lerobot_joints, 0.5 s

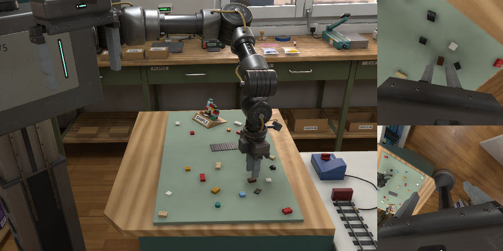R joints 153 0 -127 95 -47 60 -173, 455 -41 1362, 0 0 -100, 0 -100 0, 110. L joints 90 57 -121 96 -59 -3 8, 469 454 912, 0 -1 -100, 87 -50 0, 28. Torso joints 848. Base. Camera 970 -316 1545, -63 63 -46, 72 70 -3
{"right_j1.pos": 153.1, "right_j2.pos": 0.2, "right_j3.pos": -126.8, "right_j4.pos": 94.9, "right_j5.pos": -46.7, "right_j6.pos": 59.9, "right_j7.pos": -172.6, "right_grip.pos": 100, "left_j1.pos": 90.3, "left_j2.pos": 56.9, "left_j3.pos": -121.2, "left_j4.pos": 96.1, "left_j5.pos": -58.9, "left_j6.pos": -2.8, "left_j7.pos": 8.5, "left_grip.pos": 26, "t1.pos": 847.8, "forward.pos": 0.0, "left.pos": 0.0, "turn_left.pos": 0.0}

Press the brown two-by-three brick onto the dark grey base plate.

{"right_j1.pos": 153.1, "right_j2.pos": 0.2, "right_j3.pos": -126.7, "right_j4.pos": 95.0, "right_j5.pos": -46.7, "right_j6.pos": 59.9, "right_j7.pos": -172.6, "right_grip.pos": 100, "left_j1.pos": 87.1, "left_j2.pos": 55.7, "left_j3.pos": -121.1, "left_j4.pos": 94.1, "left_j5.pos": -56.4, "left_j6.pos": -3.7, "left_j7.pos": 8.3, "left_grip.pos": 26, "t1.pos": 847.8, "forward.pos": 0.0, "left.pos": 0.0, "turn_left.pos": 0.0}
